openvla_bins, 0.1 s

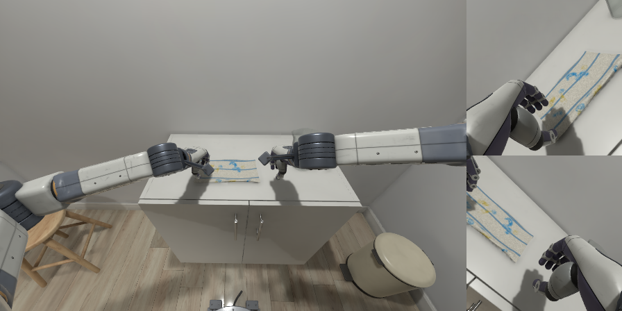R 145 52 559, 0 68 73, -13 -72 68, 26, tips 15 26 125, 21 67 125, 4 68 125, -12 67 121, -28 70 109. L -115 52 618, 3 60 80, -29 77 -57, 44, tips 15 -17 124, 21 -76 126, 4 -76 125, -13 -77 121, -28 -79 109. Base. Head 0 43. Camera 579, 0 -73 -68

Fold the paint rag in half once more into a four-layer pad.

138 121 116 125 123 123 70 128 128 128 128 128 128 128 128 128 128 128 128 128 128 128 131 124 128 123 136 138 117 128 128 128 128 128 128 128 128 128 128 128 128 128 128 128 128 128 128 128 128
